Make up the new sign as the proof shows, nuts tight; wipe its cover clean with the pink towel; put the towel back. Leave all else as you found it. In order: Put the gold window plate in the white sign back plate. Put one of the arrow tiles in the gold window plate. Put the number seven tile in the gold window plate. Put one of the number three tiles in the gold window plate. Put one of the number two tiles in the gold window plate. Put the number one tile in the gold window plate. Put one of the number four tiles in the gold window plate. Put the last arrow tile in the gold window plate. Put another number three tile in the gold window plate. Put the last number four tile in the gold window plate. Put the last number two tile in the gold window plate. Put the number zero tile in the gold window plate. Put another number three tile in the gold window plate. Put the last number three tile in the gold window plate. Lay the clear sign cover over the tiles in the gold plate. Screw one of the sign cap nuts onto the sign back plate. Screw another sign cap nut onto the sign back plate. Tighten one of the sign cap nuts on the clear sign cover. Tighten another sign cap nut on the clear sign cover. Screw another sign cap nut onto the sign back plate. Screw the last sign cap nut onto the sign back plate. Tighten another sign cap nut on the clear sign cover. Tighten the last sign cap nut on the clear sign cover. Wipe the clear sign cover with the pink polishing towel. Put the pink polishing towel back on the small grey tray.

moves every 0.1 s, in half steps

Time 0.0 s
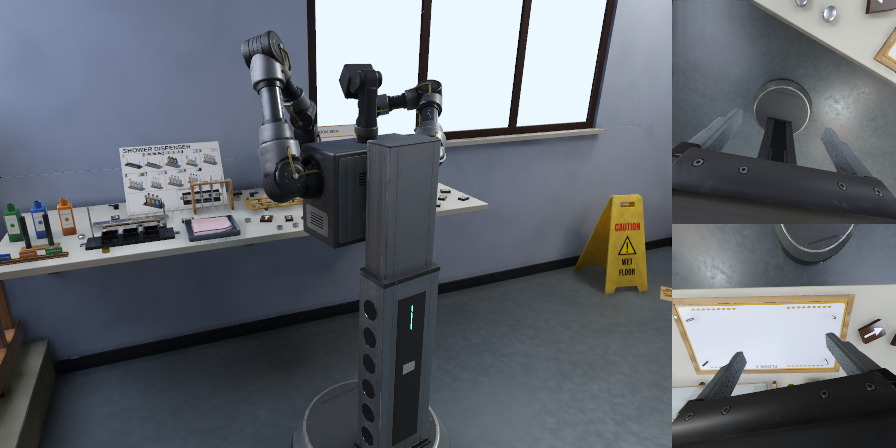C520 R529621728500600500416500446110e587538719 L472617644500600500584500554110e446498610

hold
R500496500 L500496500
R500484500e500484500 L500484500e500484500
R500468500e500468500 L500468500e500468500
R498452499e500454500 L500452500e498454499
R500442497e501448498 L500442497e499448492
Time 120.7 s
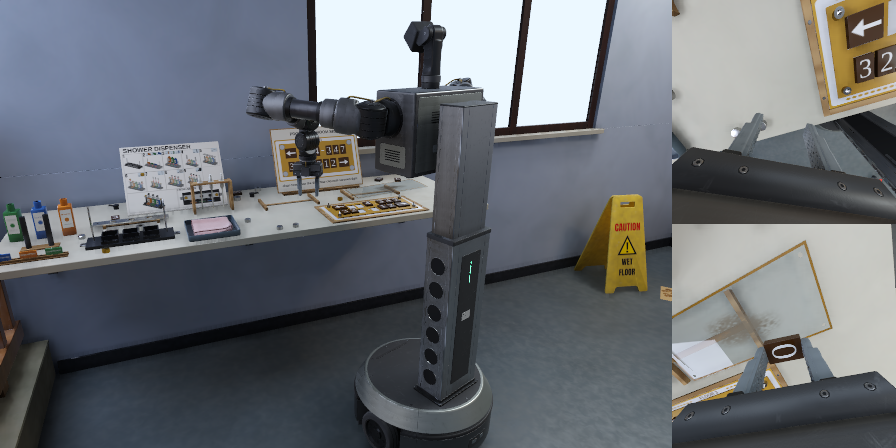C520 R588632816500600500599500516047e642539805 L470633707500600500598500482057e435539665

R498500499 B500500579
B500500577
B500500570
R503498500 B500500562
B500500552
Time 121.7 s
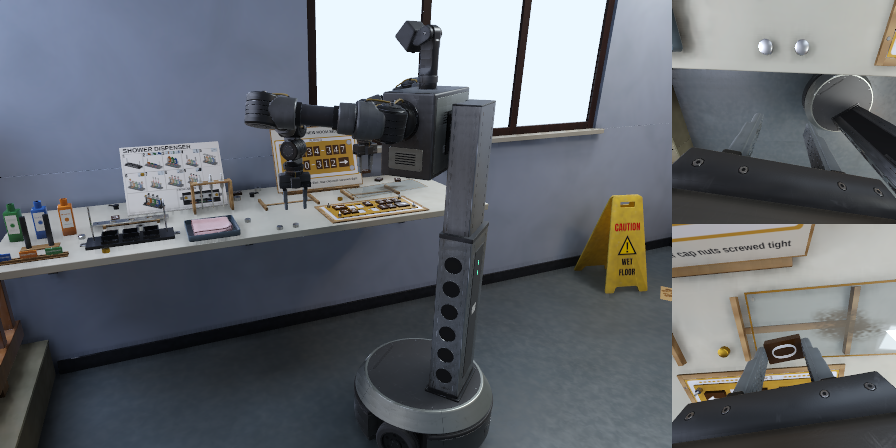C520 R534632807500600500587500549047e589540815 L460633665500600500599500517057e442539613

hold
hold
R498500499
hold
hold
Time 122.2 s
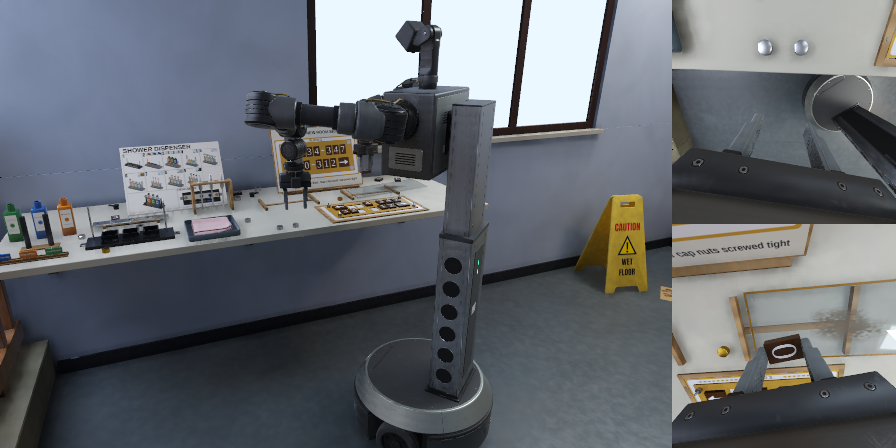C520 R534632807500600500587500549047e590540815 L460633665500600500599500517057e442539613

hold
R499500489500494500500
R497500472500484500500
R492502443500468500500
R489504414500454500500
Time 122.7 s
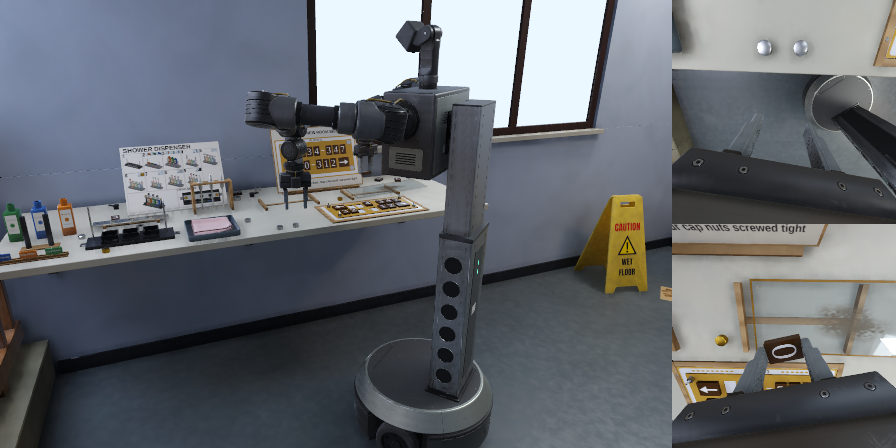C520 R533633801500600500580500560047e588540815 L460632665500600500599500517057e442539613

R486506389500440500500
R484510372500430500500
R483514364500426500500e410502474
R482518360500424500500e397502466
R482524363500426500500
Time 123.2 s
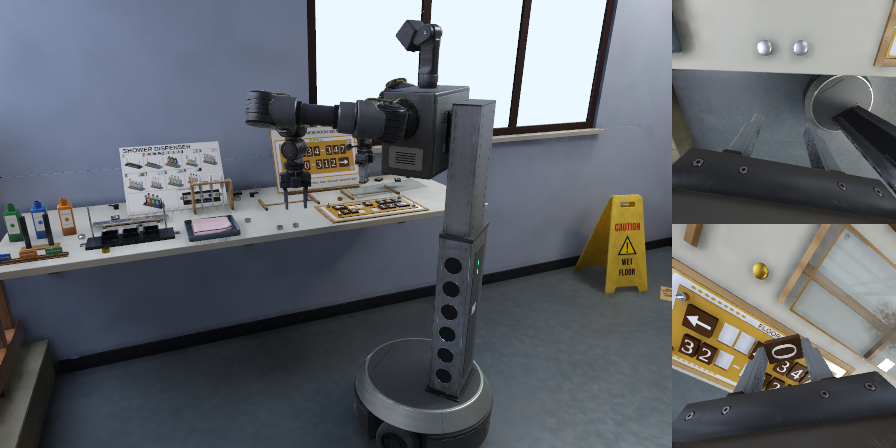C520 R530635774500600500540500592047e570540810 L460632665500600500599500517057e442538614

R483530364498426499500
R484534367498428499500
R484538369500428500500
R487542382499436502500e396540425
R488546400499446502500e417542428
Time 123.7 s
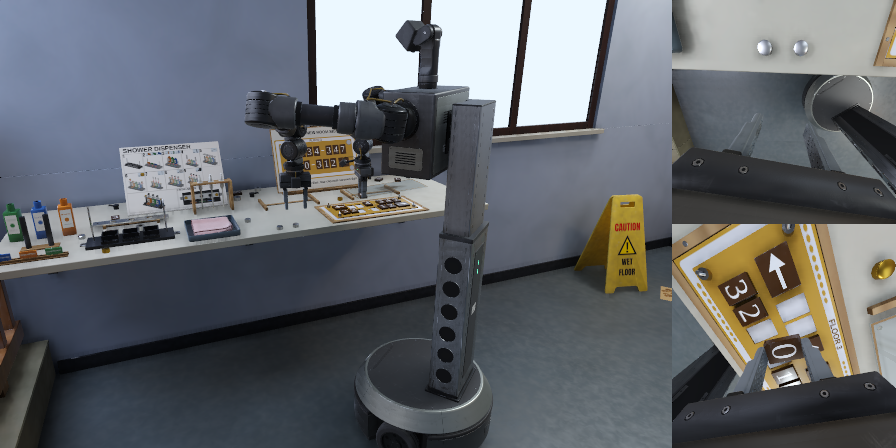C520 R526645740500600500478500598047e543548794 L460633665500600500599500517057e442538614

R493546433499464502500
R496542461500478500500
R500532484
R498520496
R500510500
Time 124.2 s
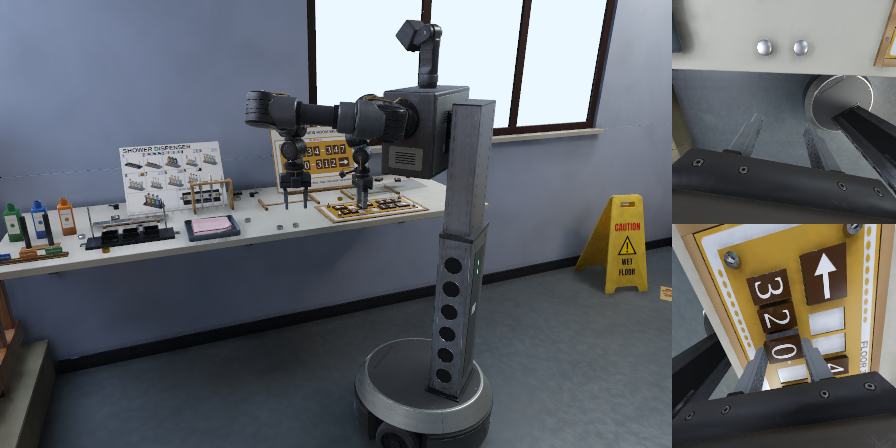C520 R525653733500600500465500594047e535556786 L460633665500600500599500517057e442538614

hold
hold
hold
R500502500
R498504499
R498508499
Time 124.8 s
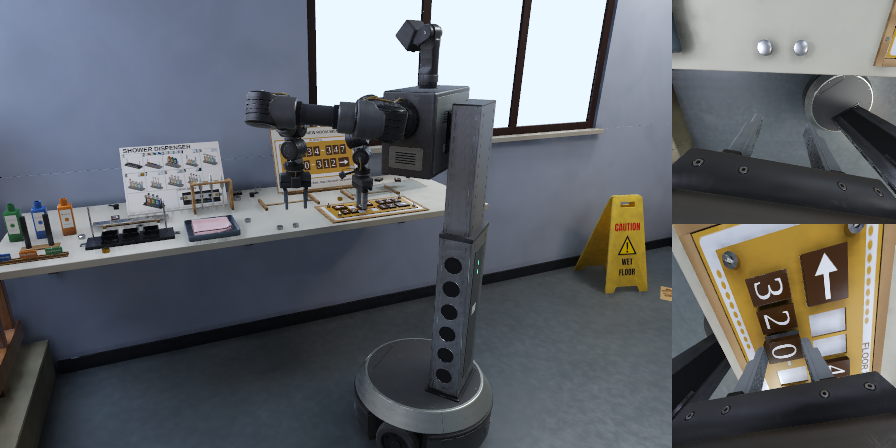C520 R525654733500600500465500594047e535557786 L460632665500600500599500517057e442538614

R498512499
R500516500
R500516500
R500512500
R500508500
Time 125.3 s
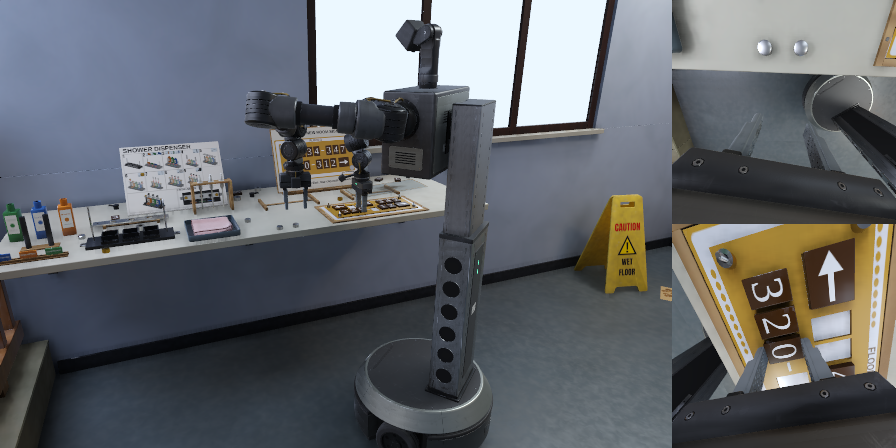C520 R525657733500600500465500594047e535560785 L460632665500600500599500517057e442538614

hold
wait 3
R500500500500498500510
hold
hold
hold
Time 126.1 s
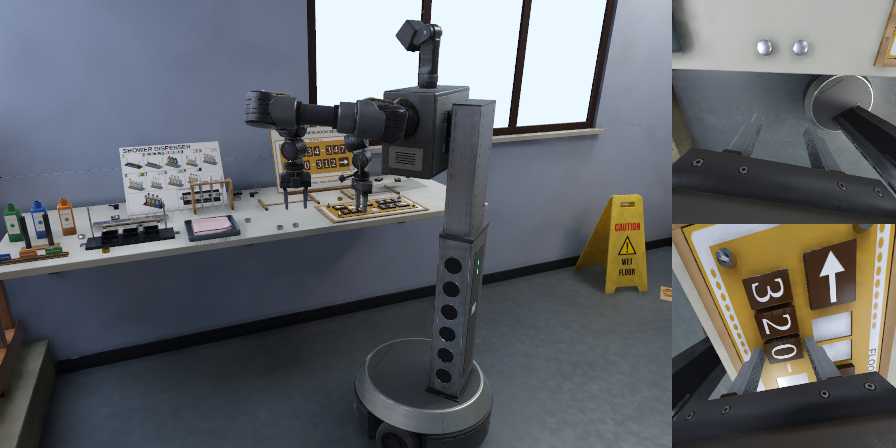C520 R525657733500600500464500593057e535560785 L460633665500600500599500517057e442538614

R500496500
R500490500
R502478504500504500500
R507464511500508500500
R513456528500522500506
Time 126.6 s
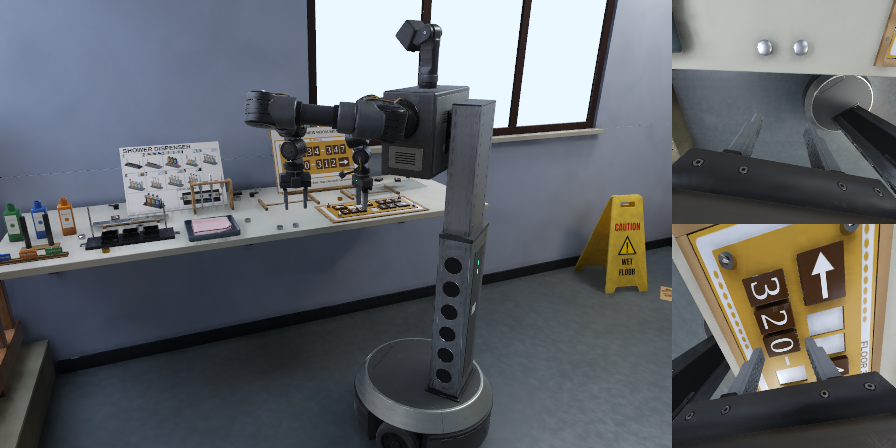C520 R525652734500600500467500595057e536557786 L460633665500600500599500517057e442538614

R523454552500540500500
R535462582500562500500
R546470606500578500500e603466585
R553480622500590500500e628470590 Le502500501
R556482629498596499500e641476582
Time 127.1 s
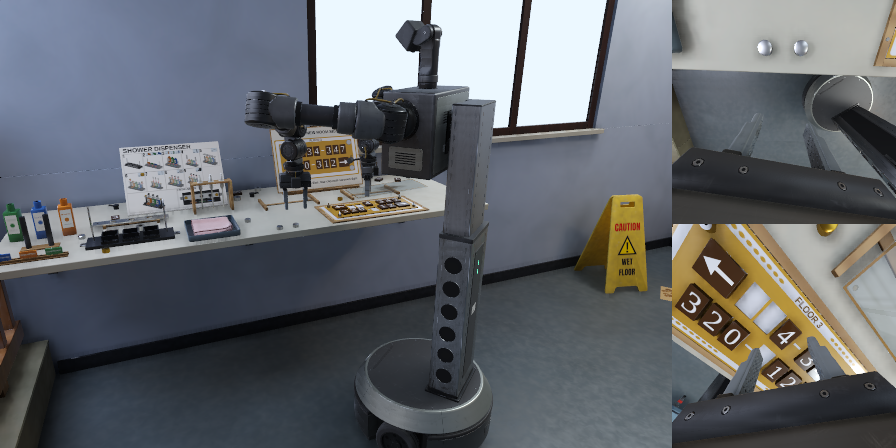C520 R535645756500600500524500597063e555548803 L460633665500600500599500517057e442538613

R557484627498598499500e649480570 Le500496500
R556484629500600500500
R558488629501600498500
R556488629501598498500
R554490631501598498500
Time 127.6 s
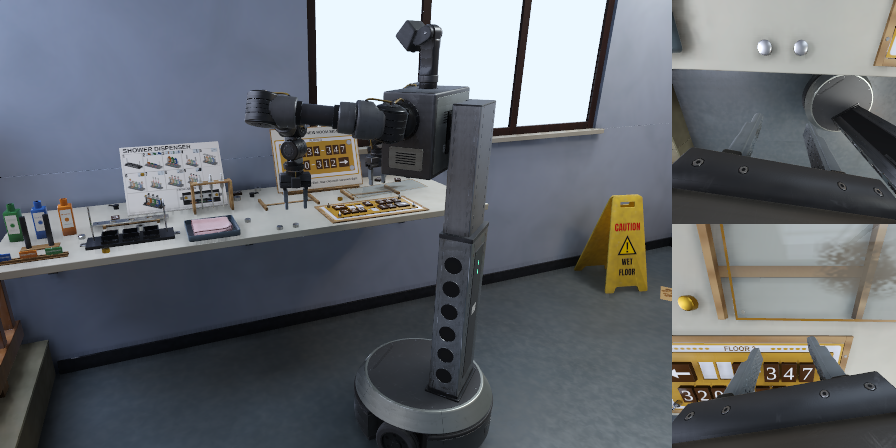C520 R548641786500600499587500549063e590545816 L460632665500600500599500517057e442538614

R554494631500598500500
R554494631500598500500e604498501
R557498630500598500500e588500496
R556498629501598498500e571504495
R556502629501598498500e558508495
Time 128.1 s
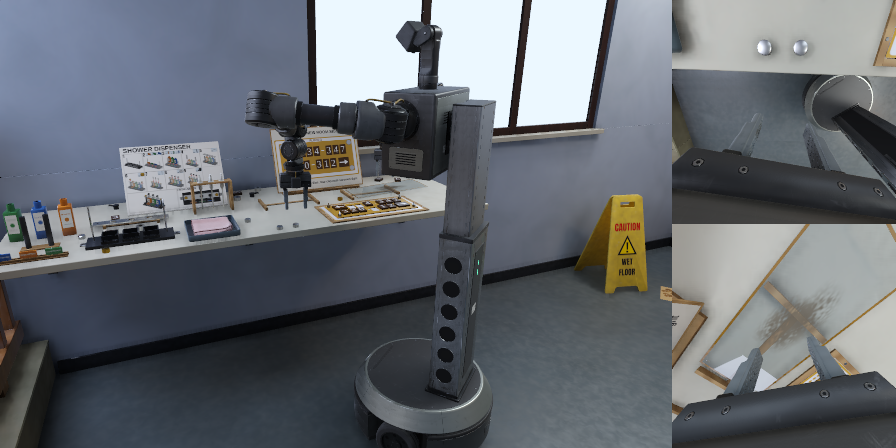C520 R561641817500600499595500470063e614546817 L460633665500600500599500517057e442538614

R557502630501598498500e541508494
R557504630501598498500e524506496
R557506630501598498500e508506499
R556508629501598498500
R552512627501594498500
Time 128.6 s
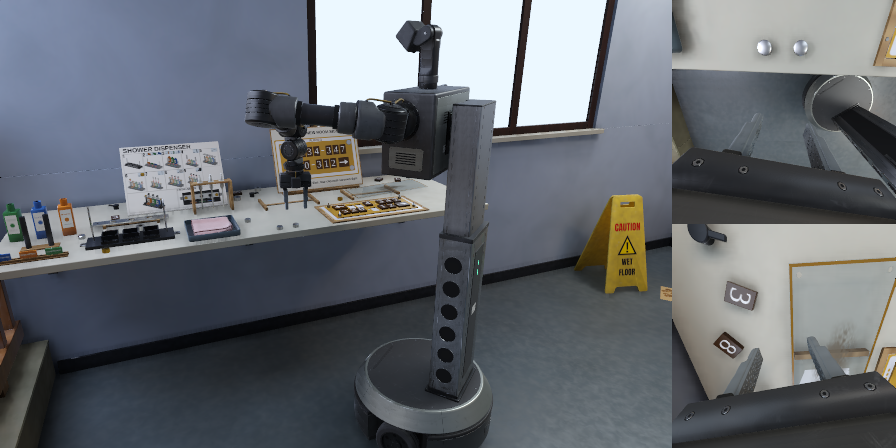C520 R574642848500600499544499410063e619547816 L460632665500600500599500517057e442538614

R547516617503588500500
R538520597503572500500
R528524571503554500500
R515524542501532498500
R506522518501514498500
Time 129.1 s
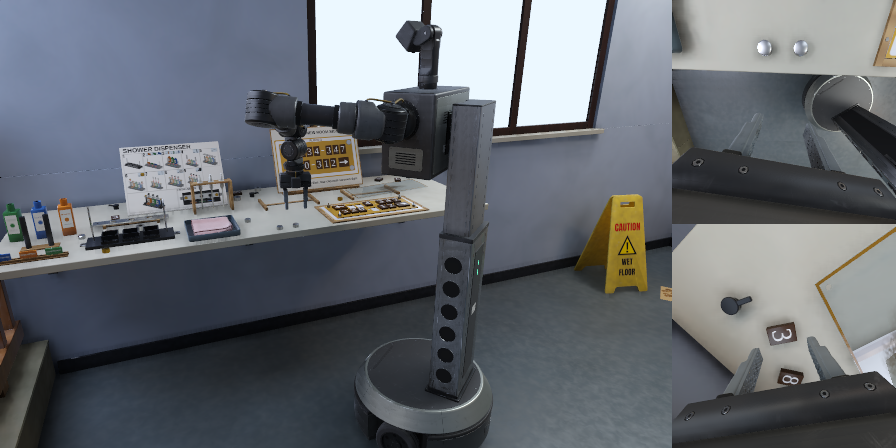C520 R582647866500600499497499400063e610553817 L460632665500600500599500517057e442538614

R501516506
hold
hold
R498498499500500500500
hold
R500500500
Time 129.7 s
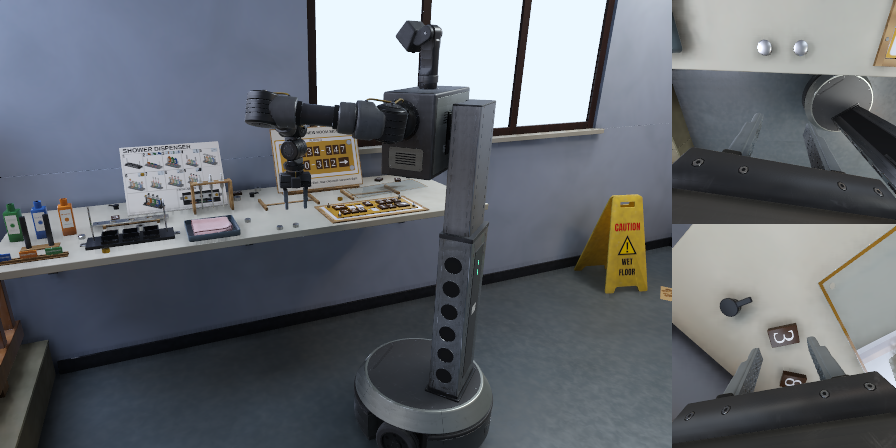C520 R582648867500600500497499400063e608554817 L460632665500600500599500517057e442538614

R501506498
R503512500
R503524500500502500500
R503534500
R501540498
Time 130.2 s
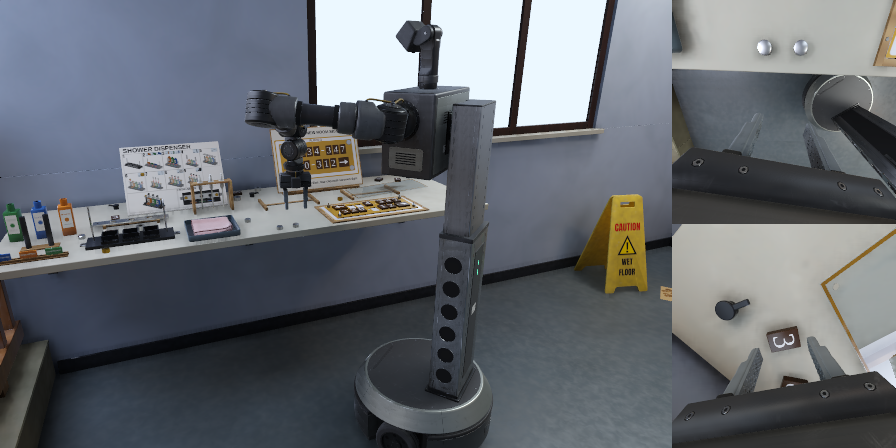C520 R582652867500600499496499400063e607557817 L460632665500600500599500517057e442538614

R501536498
R500528500
R501518498
hold
hold
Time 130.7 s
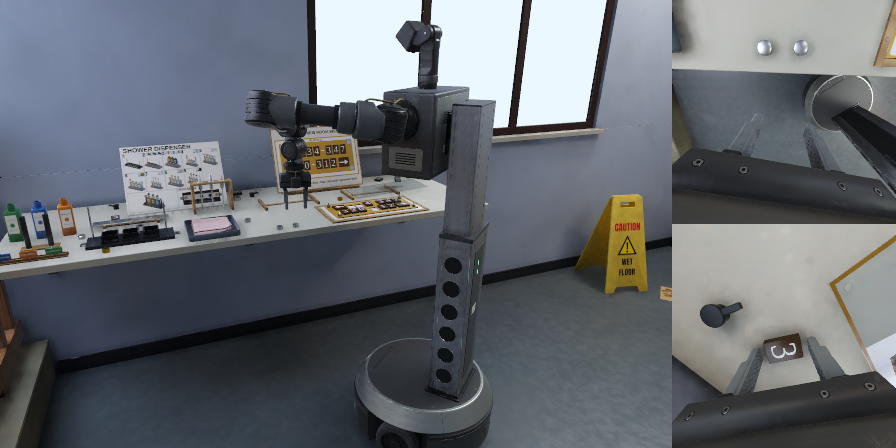C520 R582658866500600499496499400063e606560816 L460632665500600500599500517057e442538614

hold
R500500500500502500474
hold
R500500500
hold
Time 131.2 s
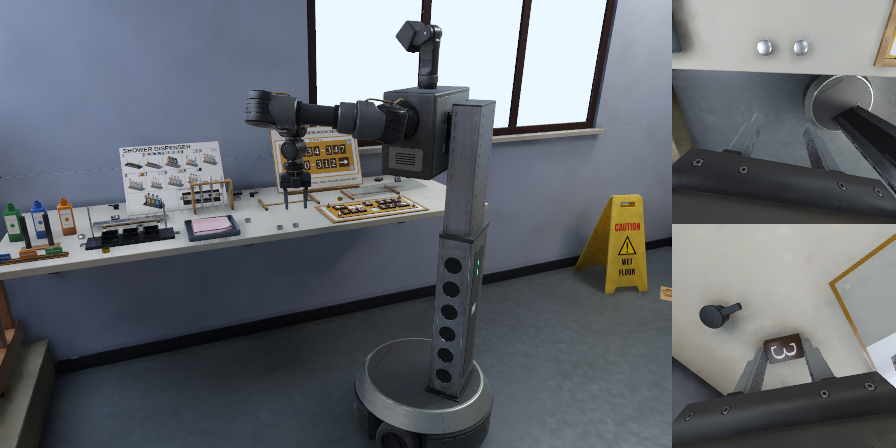C520 R582659866500600499495499400048e606561816 L460632665500600500599500517057e442538614

hold
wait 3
R500490500
R498482499500498500500
R497464495502494501500
R494454485501488498500
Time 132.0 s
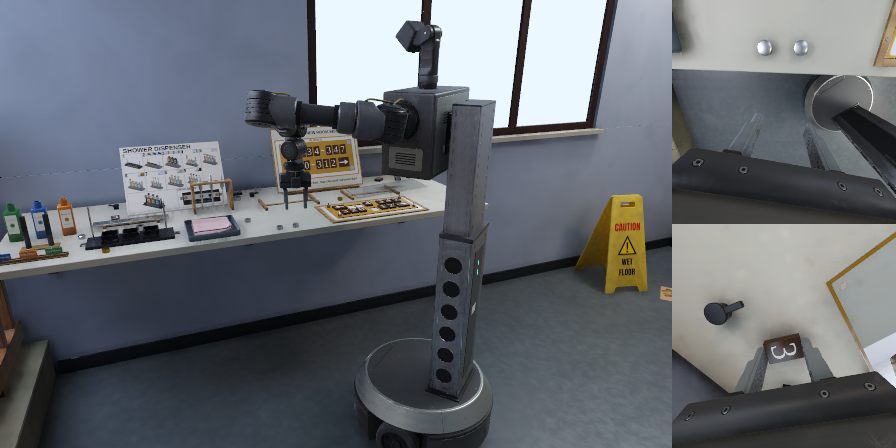C520 R582656866500600499496499400047e607559816 L460633665500600500599500517057e442538614

R483448463500468500500e539454503
R469452439500446500500
R454462410500422500500
R443472388500404500500
R438482376498392499500
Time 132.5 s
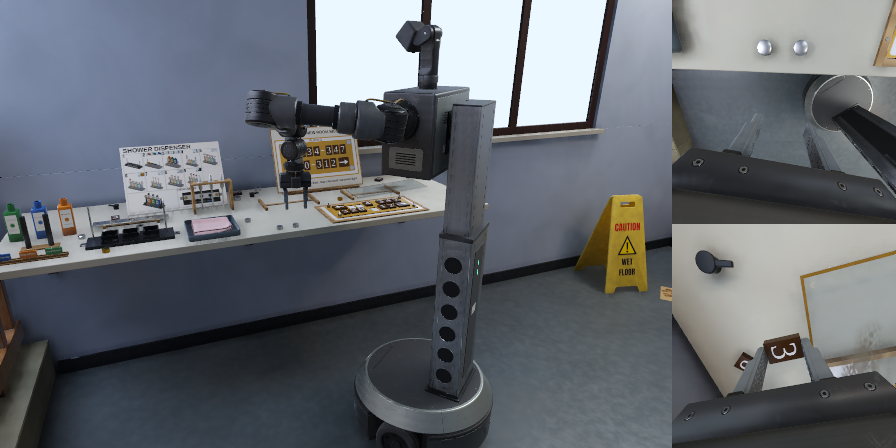C520 R574646851500600501543501410047e617549816 L460632665500600500599500517057e442538614

R433486372498388499500e499482502
R433488372498388499500e478482502
R433488372497390500500e466484504
R434490371497388500500e455488505
R436494372497388500500e438490504
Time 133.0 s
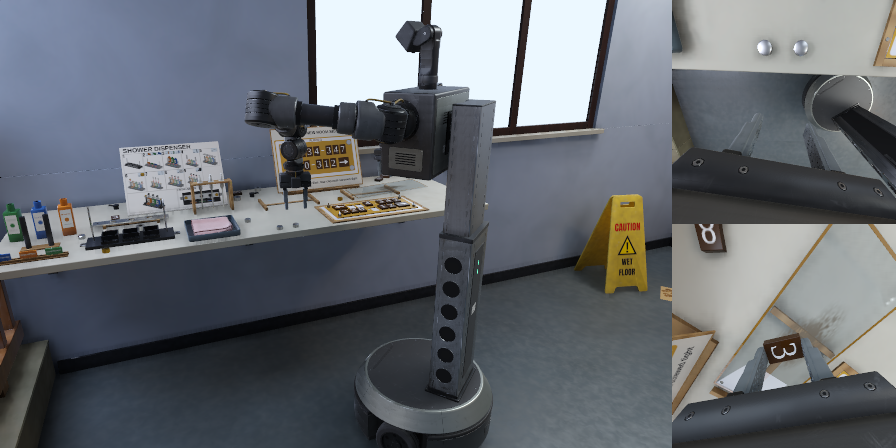C520 R560643824500600501595500470047e613546817 L460632665500600500599500517057e442538614

R436498372500388500500e419488502
R435500373500390500500
R434502371498388499500
R433504369497388500500
R434506371497388500500
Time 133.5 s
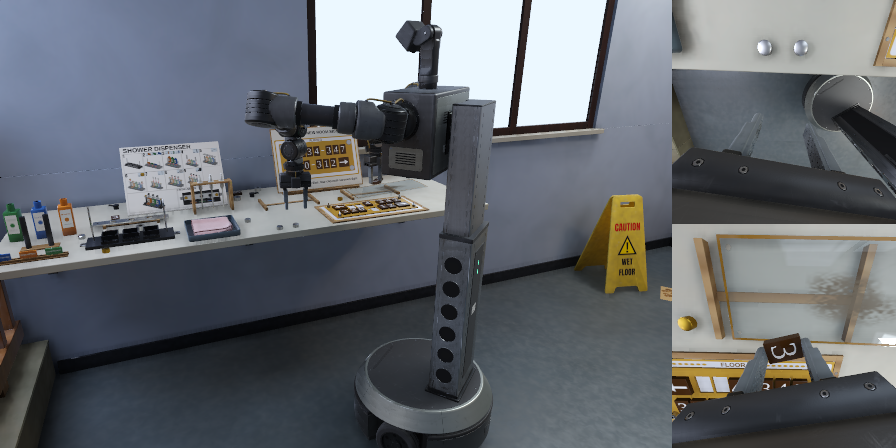C520 R544642790500600500576499565047e590544816 L460633665500600500599500517057e442538614

R436508372499388502500e364500465
R436510375500390500500
R436512375500392500500
R442520384500400500500
R451524402499414502500
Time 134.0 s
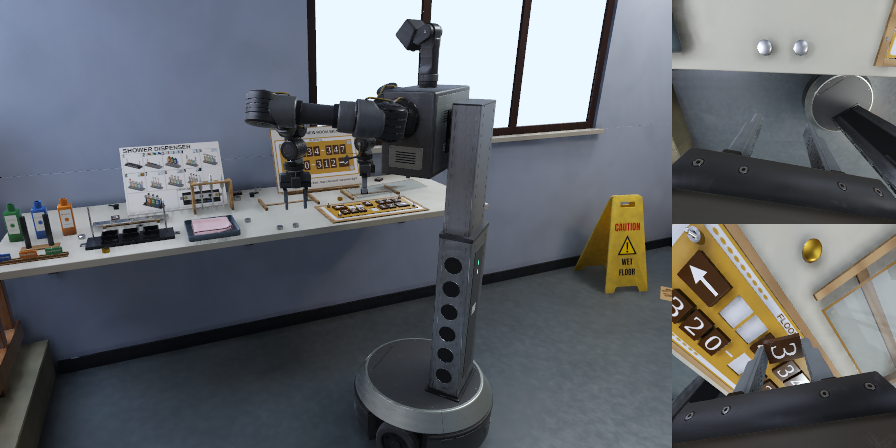C520 R529645761500600501496499600047e558546804 L460633665500600500599500517057e442538614

R467532430499438502500
R478534454499460502500
R491530480500482500500
R495522493
hold
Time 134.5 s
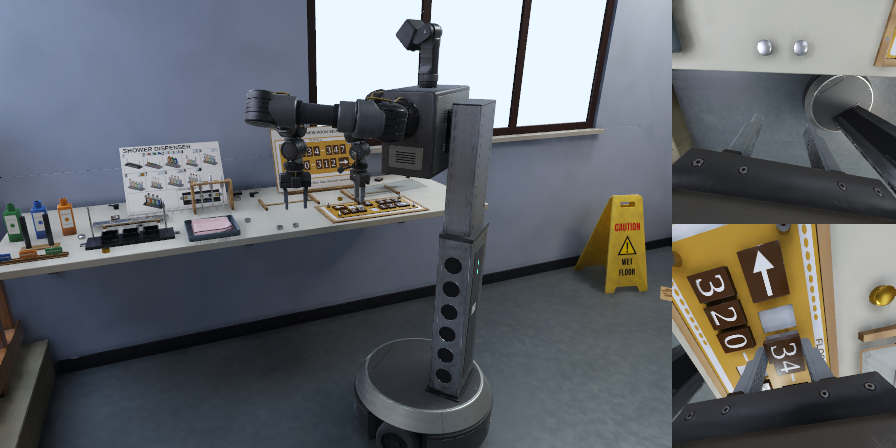C520 R524652750500600500465500594047e547552797 L460632665500600500599500517057e442538614

R500504500
hold
hold
R503502500
R503504500
R504508501500498500500
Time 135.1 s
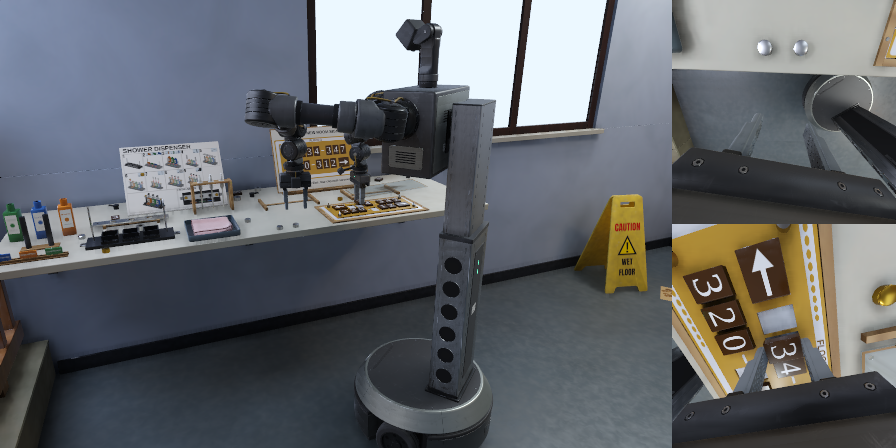C520 R524653750500600500465500594047e547553797 L460633665500600500599500517057e442538614

R504512501
R504516501
R503518500
R502514501
R500508500
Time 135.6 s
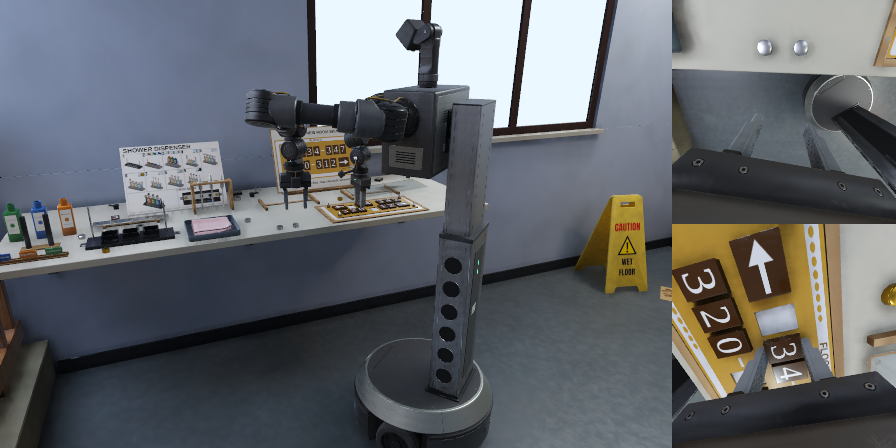C520 R525657751500600500465500594047e547556797 L460633665500600500599500517057e442538614

hold
hold
R501500498500500500510
R500500500500500500509
hold
R500500500
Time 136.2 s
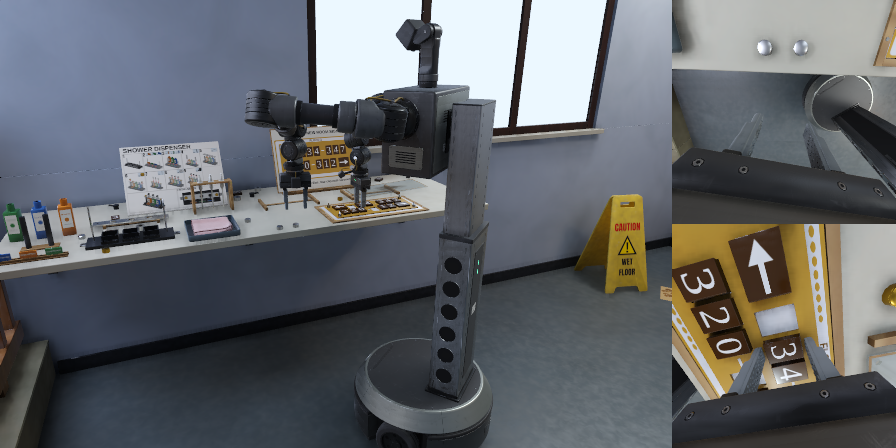C520 R524657751500600500465500594056e547556797 L460633665500600500599500517057e442538614

L502498501
R501492498 L506490502500502500500
R500482500 L512476504500504500500
R500462500 L525454507500508500500
R502442501 L537432512500512500500e512434520
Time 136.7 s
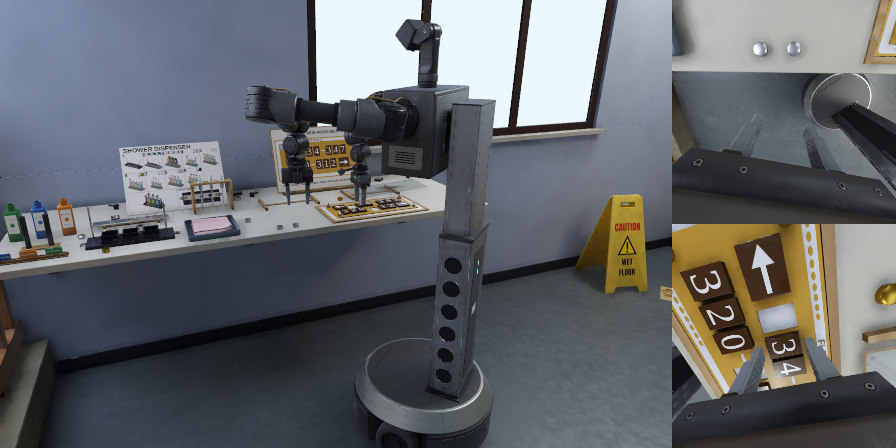C520 R524653750500600500465500594056e547554797 L463627666500600500599500513057e442535615

R502414501 L550408517500516500500e522404530
R502392501 L559392519500518500500e529394531
R502374501 L567384523500520500500
R500364500 L568384521500522500500
R500360500498500499500e532384498 L568386521498522499500
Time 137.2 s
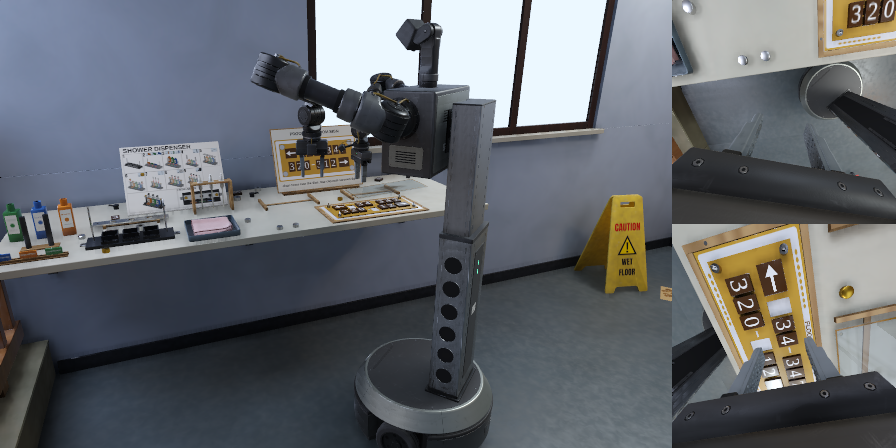C520 R525629751499600500465499594056e551534799 L476604671499600500600501500057e448512621

R500360500e539384493 L567388523498522499500
R500370500e542382485 L562398522498520499500
R501388498e540390478 L556414519500518500500
R501418498 L540440514498514499500
R500448500 L524462509
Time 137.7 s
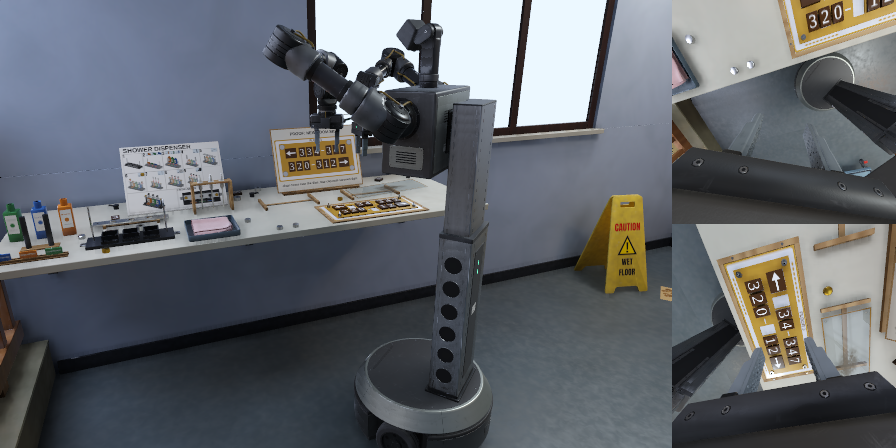C520 R525599750500600500465500594056e560508796 L490581675499600500599501484057e458495624

R497476500 L509482505500504497500
R496492502
R497500500500498500500
hold
hold
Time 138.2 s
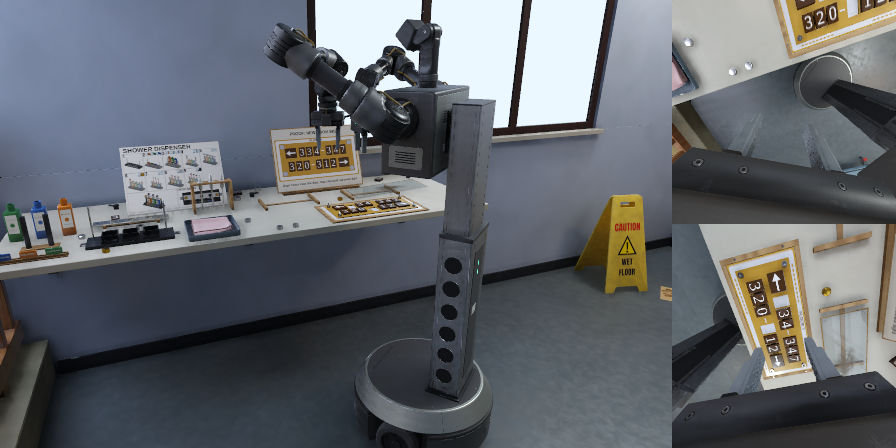C520 R524597751500600500464500593056e561506795 L490580676500600500598500482057e459493624

B500500503
B500500510
R500500500 L500500500 B500500521
L500500497 B500500533
R498498496 B500500544
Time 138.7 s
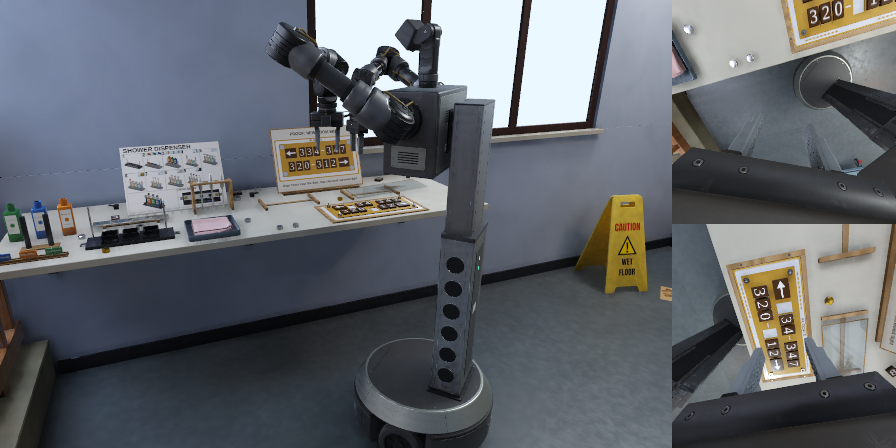C520 R519598747500600499458500591056e554506794 L490580670500600500599500489057e461493618

B500500554
B500500562
R498500499 L500500497 B500500569
B500500576
B500500580
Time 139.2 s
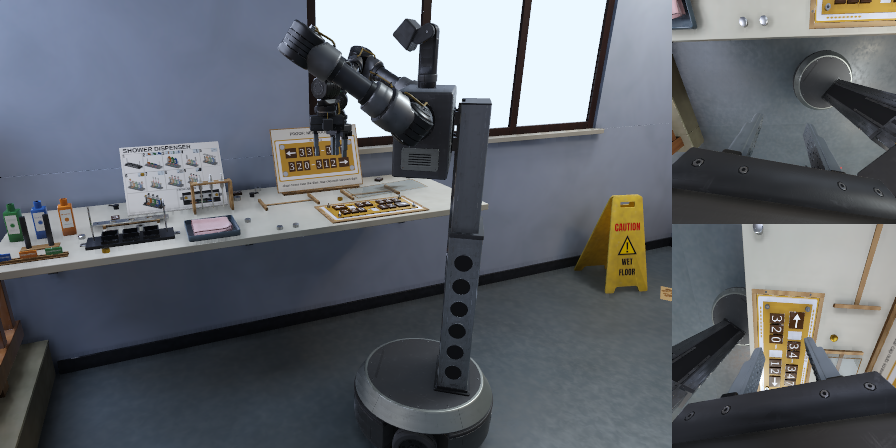C520 R499597728500600500437500578056e524506783 L489580646500600500599500513057e473493590

B500500583
B500500585
R501500498 L501500498 B500500584
B500500581
B500500578
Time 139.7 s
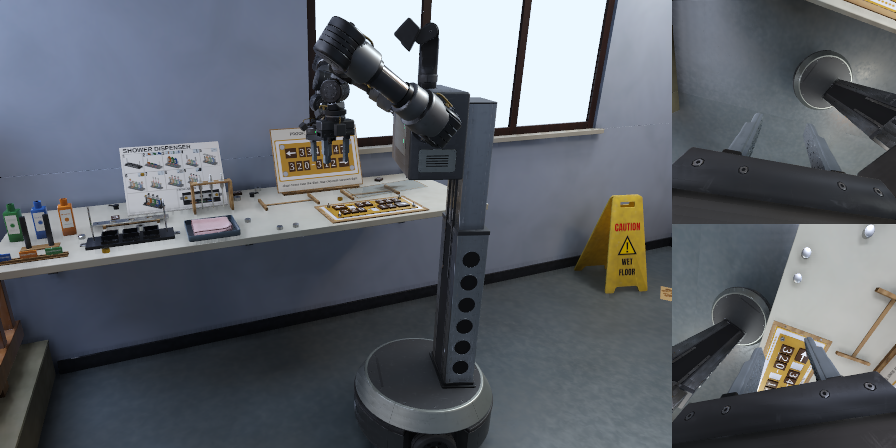C520 R483598702500600500419500558056e490506759 L496580620500600500592500539057e498493560

B500500571
B500500565
B500500557
B500500548
B500500538
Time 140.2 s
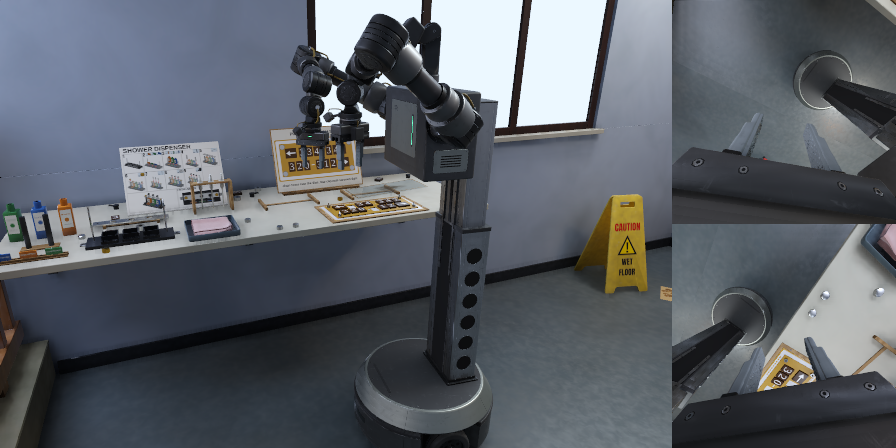C520 R476597677500600500407500538056e469506735 L507580600500600500580500560057e522494543

R500500503 B500500527
L499500504 B500500515
R501500506 B501500505
B505500500
B510500499
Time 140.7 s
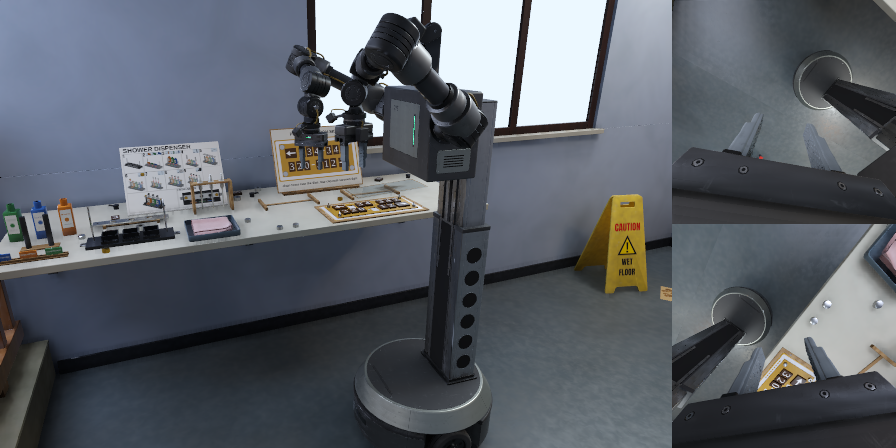C520 R475597673500600500406500534056e465506729 L509580598500600500578500563057e527494540

L496500499 B516500499
B522500500
B528500500
R497500498 B533500500
B539500500
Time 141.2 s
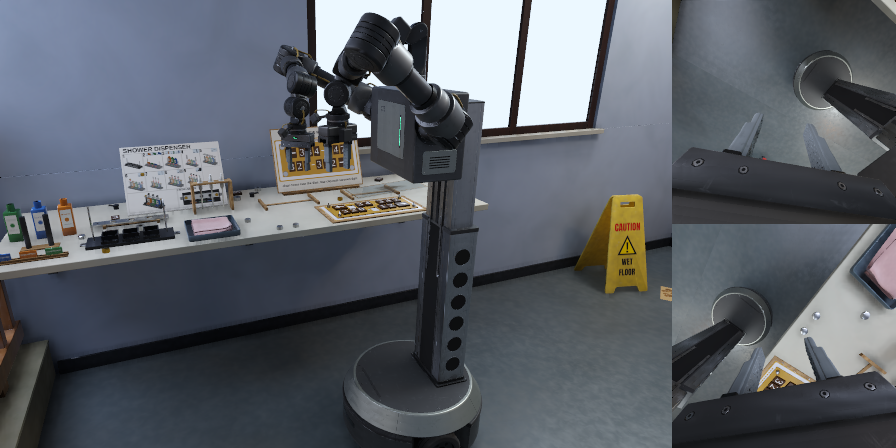C520 R462597669500600500406500534056e453506726 L496580594500600500578500563057e515493537

B544500500
B548500500
B553500500
B557500500
B562500500
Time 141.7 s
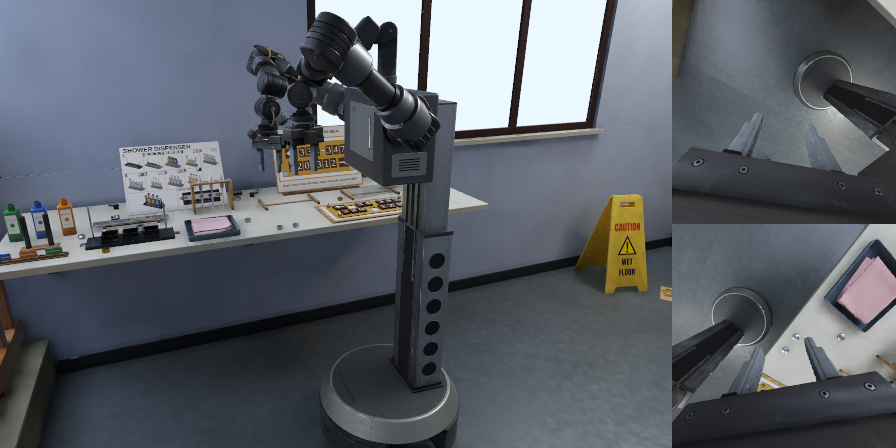C520 R436597661500600500406500534056e429506719 L470580586500600500578500563057e491493530

B566500500
B568500500
B570500500
B574500500
B576500500
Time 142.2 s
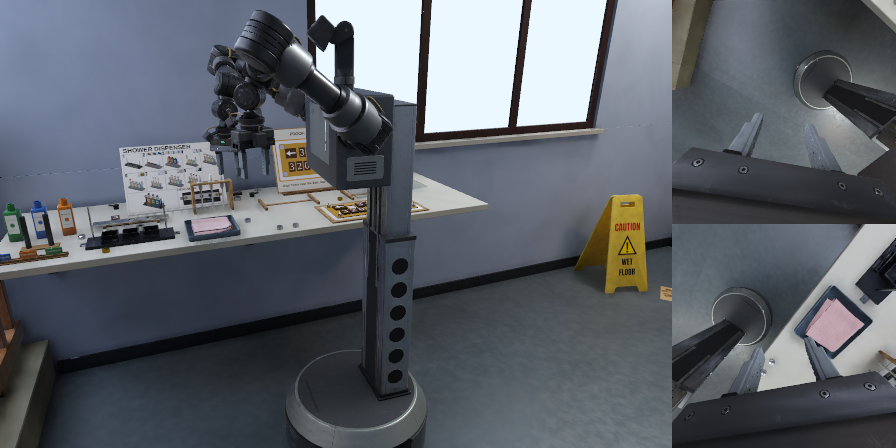C520 R401597650500600500406500534056e395506708 L435580575500600500578500563057e457493519

B577500500
B578500500
B578500500
B579500500
B579500500
